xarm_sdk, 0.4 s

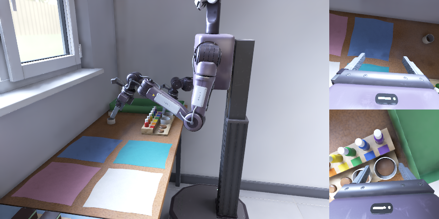R 314 -220 72, 30 -11 -95, -33 -94 0, 84. L 528 171 186, 50 -1 -87, 0 -100 1, 110. Base. Camera 109 1301 606, 14 -94 -33, -99 -15 1
right.set_servo_cartesian([314.0, -219.6, 72.5, 179.9, -18.5, -19.5])
right.set_gripper_position(652)
left.set_servo_cartesian([528.1, 170.8, 185.6, 179.6, -29.8, 0.0])
left.set_gripper_position(850)
base.move(0.0, 0.0, 0.0)

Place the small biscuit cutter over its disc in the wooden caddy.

right.set_servo_cartesian([366.8, -201.9, 108.5, 179.9, -19.5, -10.2])
right.set_gripper_position(611)
left.set_servo_cartesian([528.1, 171.3, 185.5, 179.6, -29.8, 0.0])
